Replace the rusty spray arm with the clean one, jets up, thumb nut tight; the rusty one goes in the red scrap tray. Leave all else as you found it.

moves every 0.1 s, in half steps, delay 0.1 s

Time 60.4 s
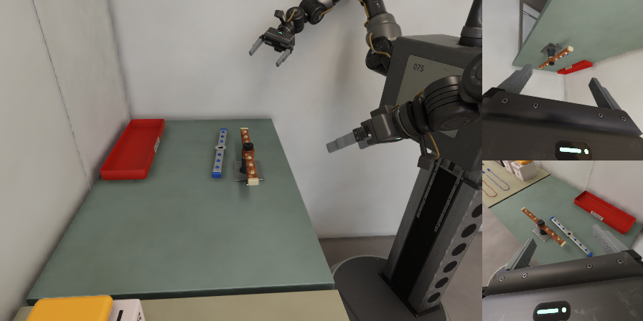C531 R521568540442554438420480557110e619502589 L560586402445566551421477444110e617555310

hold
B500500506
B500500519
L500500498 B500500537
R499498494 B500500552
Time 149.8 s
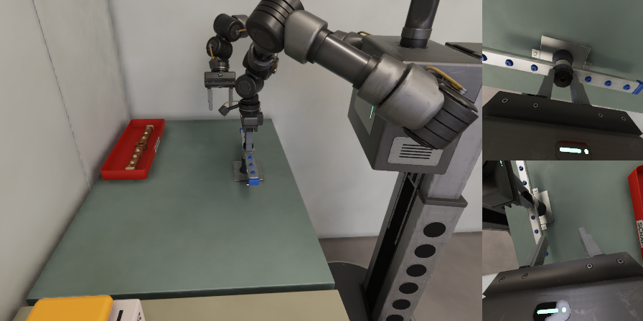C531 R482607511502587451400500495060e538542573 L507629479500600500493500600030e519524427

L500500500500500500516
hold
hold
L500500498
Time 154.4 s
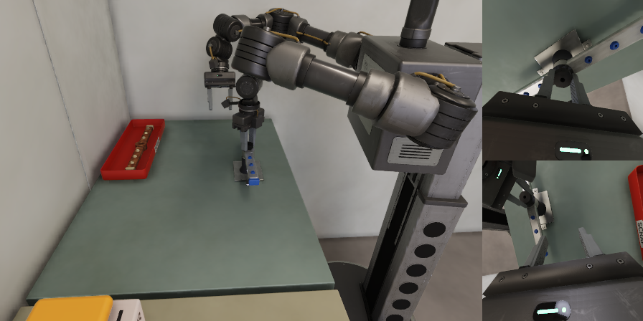C531 R482607511502587451400500495060e538542573 L507629480500600500566500575030e510540422

L502500498500576500500
L502500498500598500500e509474506
L500500498500604500500
L500500498500604500500
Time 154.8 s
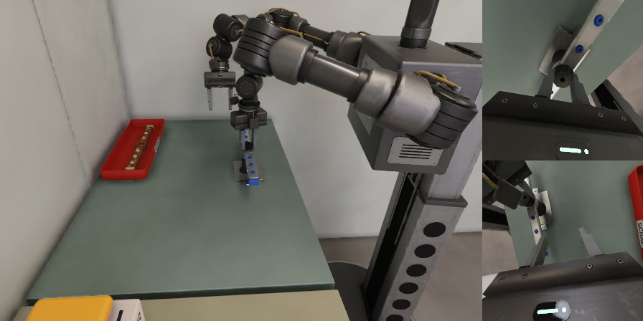C531 R482607511502587451400500495060e538542573 L507629480500600500596500528030e511537422

L500500498500604500500
L500500498500604500500e515472509
L500498498500604500500
L500498498500604500500
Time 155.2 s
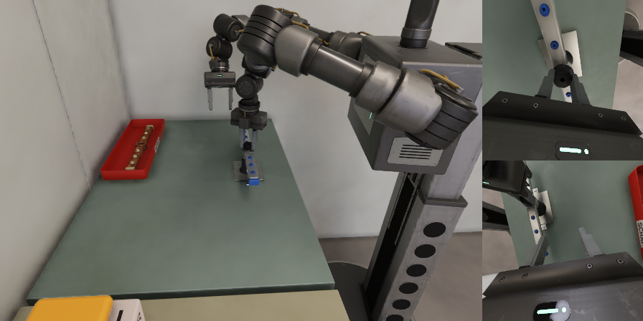C531 R482607511502587451400500495060e538542573 L507629480500600500582500443030e515530424

L500498498500602500500e514474511
L500500498500604500500e509484508
L500500498500604500500
L500500498500602500500e500500500
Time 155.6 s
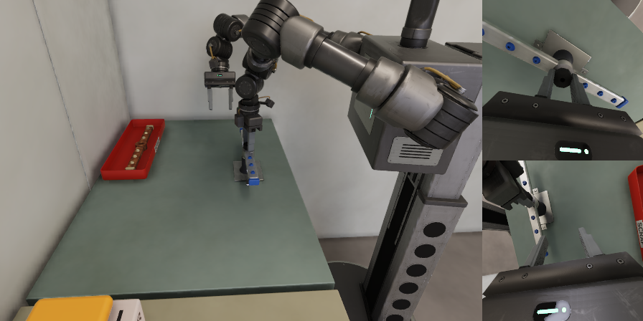C531 R482607511502587451400500495060e538542573 L507629480500600500528500404030e516527426

L500500500500604500500e498504498
L500500500500604500500e500502500
L500500500500602500500e498504500
L500500500500604500500
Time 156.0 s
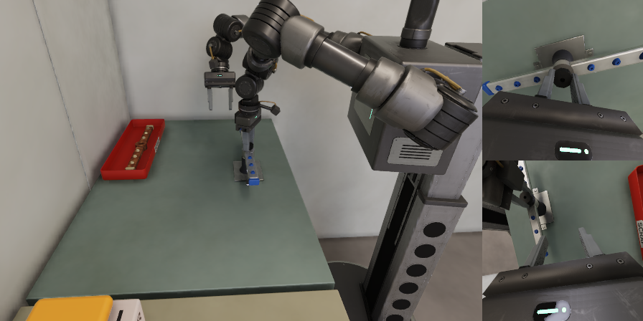C531 R482607511502587451400500495060e538542573 L507629479500600500444500417030e517527426

L500500500500604500500e500498500
L500500500500604500500e500500500
L500500500500604500500e498502498
L500500500500604500500e500502500
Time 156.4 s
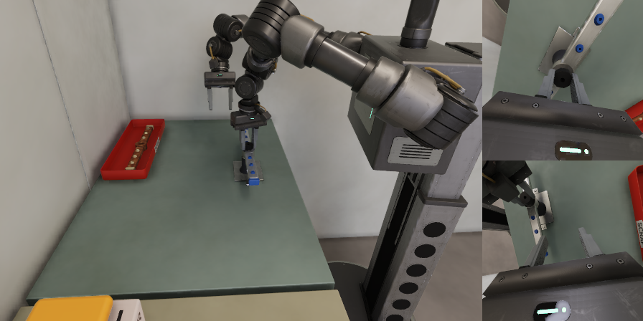C531 R482607511502587451400500495060e538542573 L507629479500600500402500482030e517527426

L500500500500602500500e500500500
L500500500500604500500e498502500
L500500500500606500500e500500500
L502500500500604500500e498502498
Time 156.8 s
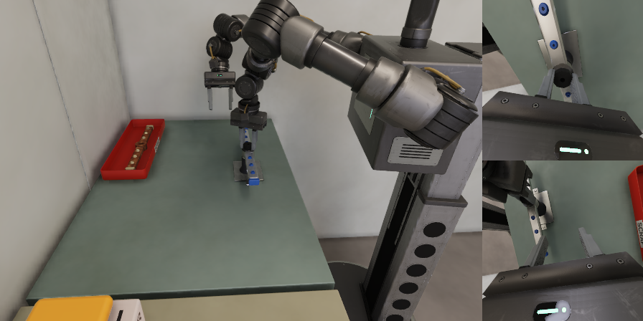C531 R482607511502587451400500495060e538542573 L507629479500600500417500556030e517527426

L502500500500604500500
L502500500500604500500e502498500
L502500500500602500500
L502500500500568500500
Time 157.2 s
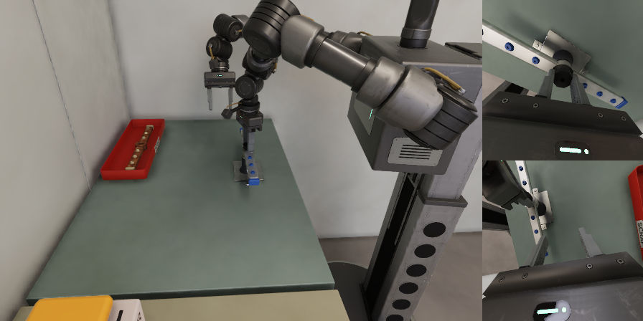C531 R482607511502587451400500495060e538542573 L507629479500600500472500596030e517527426

L502500500500526500500
hold
hold
L502500498500500500516
hold
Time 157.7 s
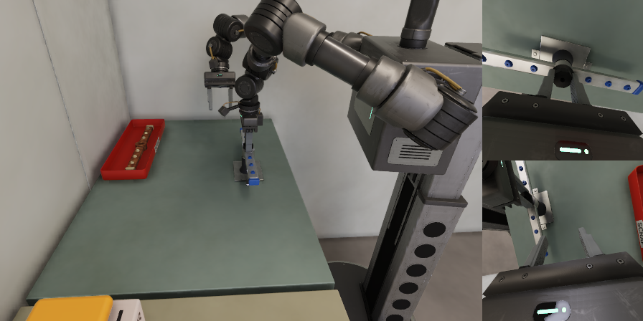C531 R482607511502587451400500495060e538542573 L507629479500600500493500600030e518525427

hold
L500498500
L498498500500482500500
L498500500500442500500
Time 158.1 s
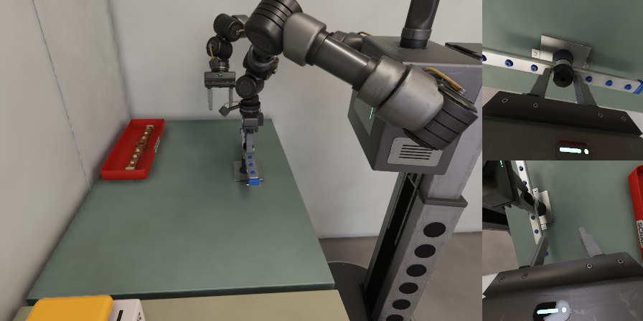C531 R482607511502587451400500495060e538542573 L508629479500600500493500600046e518525427

L500500500500410500500
L500500500500400500500
L500500498500396500500
L500500498500396500500
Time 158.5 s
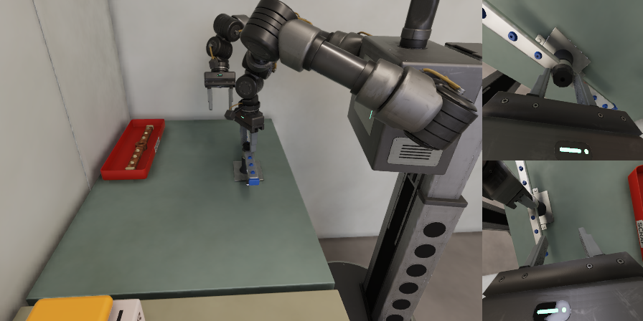C531 R482607511502587451400500495060e538542573 L507629479500600500432500573046e514531424

L500500500500396500500
L500500500500396500500
L500500500500396500500
L500500500500396500500
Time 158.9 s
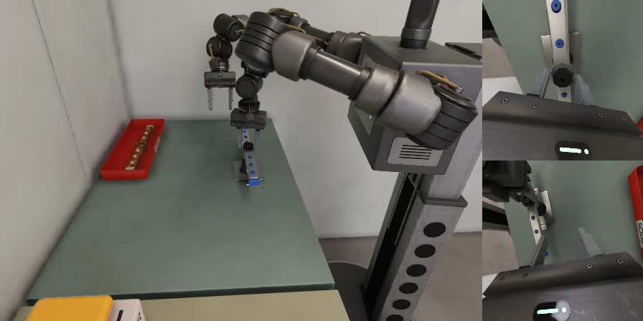C531 R482607511502587451400500495060e538542573 L507629479500600500400500503046e511537422

L502500500500398500500
L500500500500398500500e498506500
L500500500500398500500
L502500500498396500500e502496502
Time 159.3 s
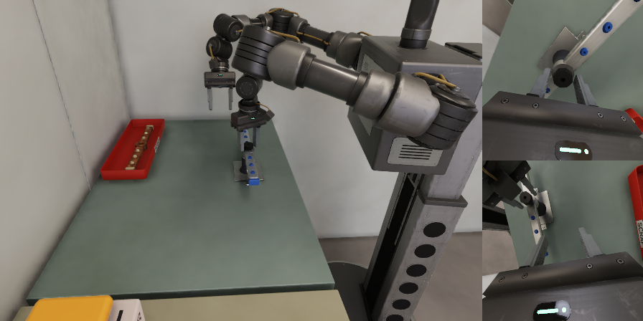C531 R482607511502587451400500495060e538542573 L507629479500600500420501440046e510539422

L500500500498396500500
L500500500500398500500e502494500
L500500498500396500500
L500498498500398500500e502494500
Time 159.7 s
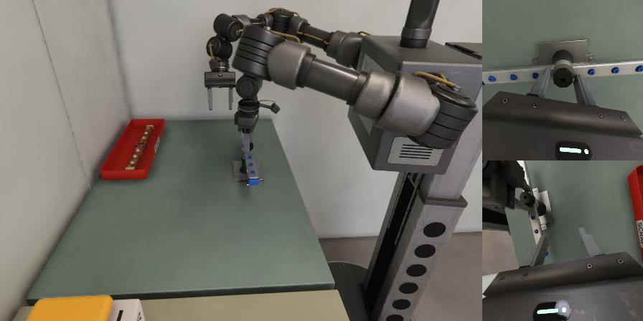C531 R482607511502587451400500495060e538542573 L507629480500600500487500401046e510539422

L500500500500396500500
L500500500500398500500e502496502
L500500500500414500500
L500498500500452500500
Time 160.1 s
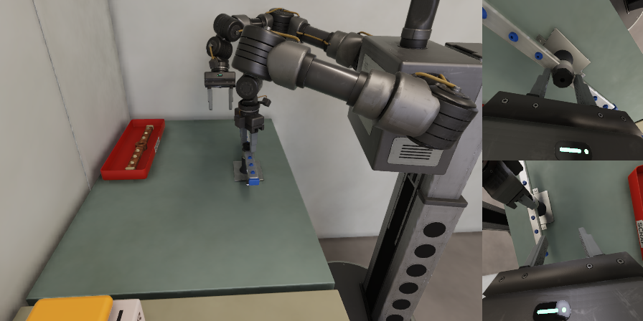C531 R482607511502587451400500495060e538542573 L507629479500600500560500420046e511539422

hold
L500500498
hold
L502500500500500500496
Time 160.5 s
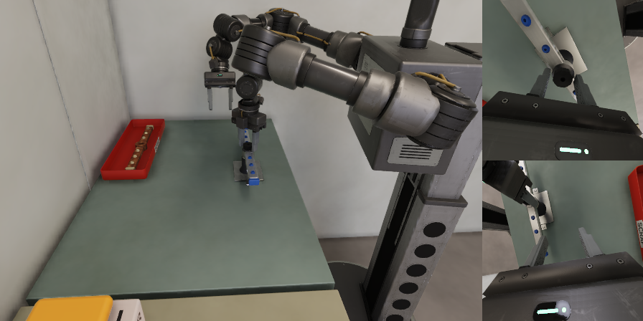C531 R482607511502587451400500495060e538542573 L507629479500600500576500435046e510540421

hold
L500500500
L500500498500500500496
hold
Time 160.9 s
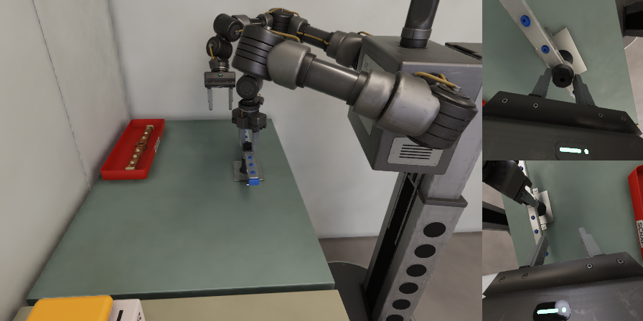C531 R482607511502587451400500495060e538542573 L507629480500600500576500435038e510540421

L500500500500500500496
hold
L500500500500500500496
hold
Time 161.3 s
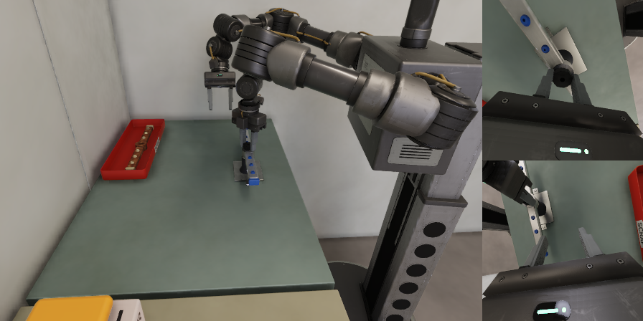C531 R482607511502587451400500495060e538542573 L507629479500600500576500435034e510540422

L500498498500500500496
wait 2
L500498500500516500500e505488505
L500500500500552500506
L500500498500582500500
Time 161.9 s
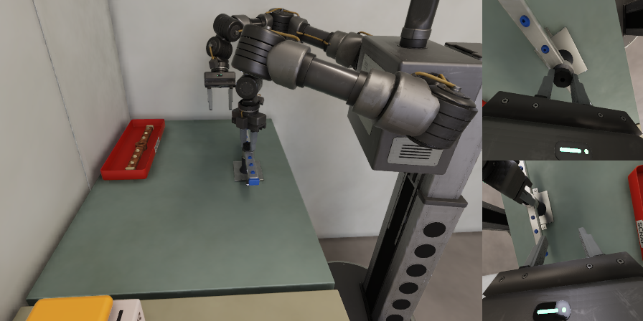C531 R482607511502587451400500495060e538542573 L507629480500600500573500432031e511539422

L500500498500592500500
L500500498500594500500
L500500498500594500500
L500500498500594500500e514472511
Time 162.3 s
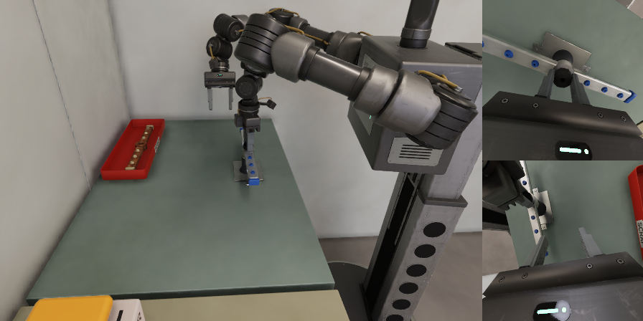C531 R482607511502587451400500495060e538542573 L507629479500600500507500400031e513534423

L500500498500594500500
L500500498500594500500
L500500498500596500500
L500500498500594500500
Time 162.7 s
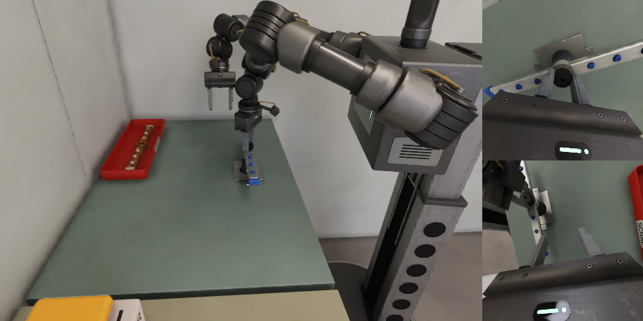C531 R482607512502587451400500495060e538542573 L507629479500600500439500421031e516528425

L500500498500594500500e506490503
L500500498500594500500e498502498
L500500498500594500500e498502498
L500500498500592500500e500500500
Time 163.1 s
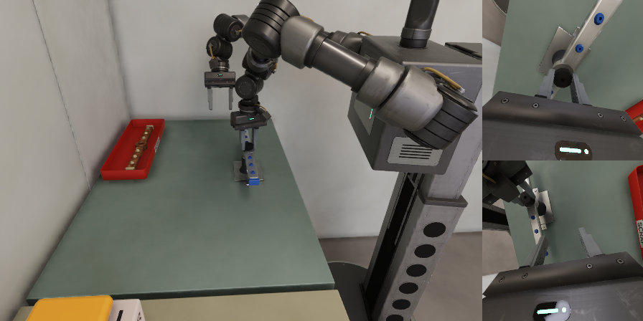C531 R482607512502587451400500495060e538542573 L507630479500600500404500471031e517527426

L500500498500586500500e498500498
L500500498500576500500
L500500498500564500500e502498502
L500500498500552500500e497504495
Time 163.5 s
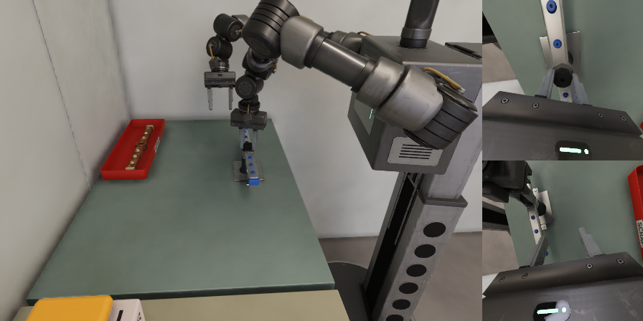C531 R482607512502587451400500495060e538542573 L507630479500600500406500535031e517527426

L500500498500542500500
L500500498500532500500
L502500498500526500500
L502500498500520500500
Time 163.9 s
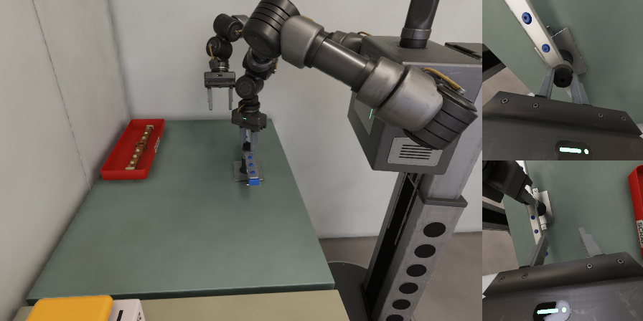C531 R482607512502587451400500495060e538542573 L507630479500600500424500565031e517526426

hold
hold
L502500500500510498524
hold
